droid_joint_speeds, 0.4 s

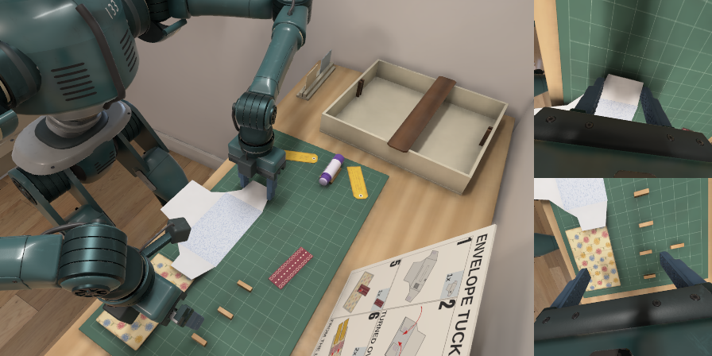R joints 107 57 -112 100 -70 72 -52, 464 -245 112, -1 26 -97, 100 1 -1, 110. L joints 90 28 -104 105 -93 77 -13, 419 80 31, 0 0 -100, 100 0 0, 58. Torso joints 337. Base. Camera 727 -378 665, -36 57 -74, 85 53 0

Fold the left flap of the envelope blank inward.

[0.00, 0.00, 0.00, 0.00, 0.00, 0.00, 0.00, 0.00, 0.00, 0.00, 0.00, 0.00, 0.00, 0.00, 0.00, 0.33, 0.000, 0.000, 0.000, 0.000]
